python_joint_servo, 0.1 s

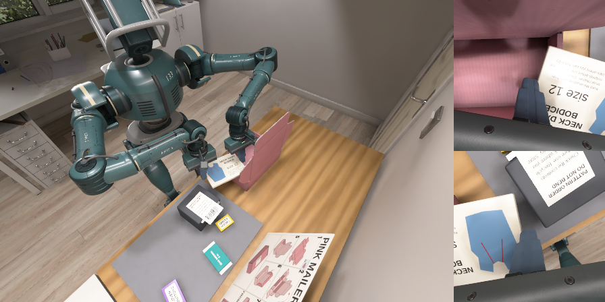R joints 93 21 -93 108 83 -91 97, 413 -35 943, 15 -6 -99, -18 -98 4, 0. L joints 104 38 -108 111 87 -75 65, 451 134 937, 18 1 -98, -15 -99 -4, 0. Torso joints 374. Base. Camera 819 -268 1621, -49 43 -76, 67 74 -1
right.servo_j([1.618, 0.361, -1.622, 1.881, 1.452, -1.580, 1.695])
right.gripper.move(0.000)
left.servo_j([1.807, 0.660, -1.877, 1.946, 1.511, -1.311, 1.130])
left.gripper.move(0.000)
torso.move(0.374)
base.move(0.000, 0.000, 0.000)

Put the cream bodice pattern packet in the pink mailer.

right.servo_j([1.614, 0.362, -1.612, 1.887, 1.446, -1.554, 1.693])
left.servo_j([1.805, 0.653, -1.865, 1.952, 1.521, -1.295, 1.137])
base.move(-0.004, 0.018, 0.109)
